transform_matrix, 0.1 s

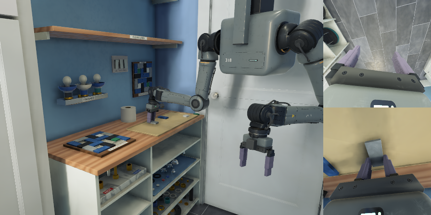R 151 -672 31, 5 -14 -99, 93 37 0, 36. L 268 219 55, 9 5 -99, 2 100 5, 94. Base. Camera 1032 674 465, -57 -79 -21, -81 59 0
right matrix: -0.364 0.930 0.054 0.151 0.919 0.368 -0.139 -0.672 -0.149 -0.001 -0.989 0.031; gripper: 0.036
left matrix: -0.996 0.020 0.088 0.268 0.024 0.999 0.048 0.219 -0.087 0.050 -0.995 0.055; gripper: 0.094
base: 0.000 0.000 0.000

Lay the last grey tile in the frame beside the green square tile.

right matrix: -0.396 0.916 0.059 0.157 0.906 0.400 -0.137 -0.669 -0.149 -0.001 -0.989 0.047; gripper: 0.001
left matrix: -0.996 0.020 0.088 0.267 0.024 0.999 0.047 0.218 -0.087 0.049 -0.995 0.055
